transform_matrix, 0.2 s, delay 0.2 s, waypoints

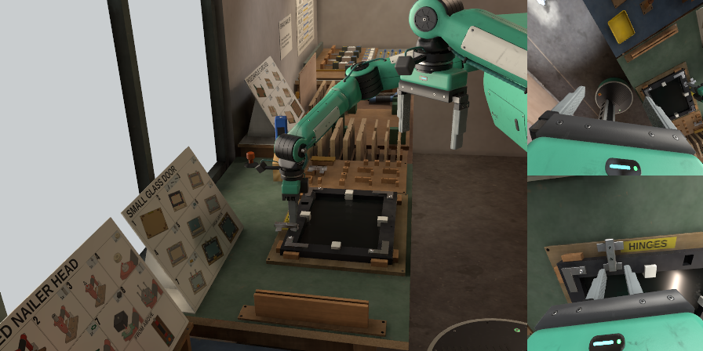R 699 -47 62, 0 0 -100, -16 -99 0, 34. L 463 422 466, -1 0 -100, 56 -83 0, 110. Base. Camera 746 1369 821, 2 -91 -41, -100 0 -6
right matrix: 0.987 -0.162 -0.002 0.699 -0.162 -0.987 0.000 -0.047 -0.002 0.000 -1.000 0.062; gripper: 0.034
left matrix: 0.831 0.556 -0.008 0.463 0.556 -0.831 -0.004 0.422 -0.009 -0.001 -1.000 0.466; gripper: 0.110
base: 0.000 0.000 0.000

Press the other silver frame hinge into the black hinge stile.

right matrix: 0.999 0.038 0.000 0.695 0.038 -0.999 0.007 -0.069 0.001 -0.007 -1.000 0.080
left matrix: 0.831 0.556 -0.008 0.463 0.556 -0.831 -0.003 0.421 -0.008 -0.002 -1.000 0.466
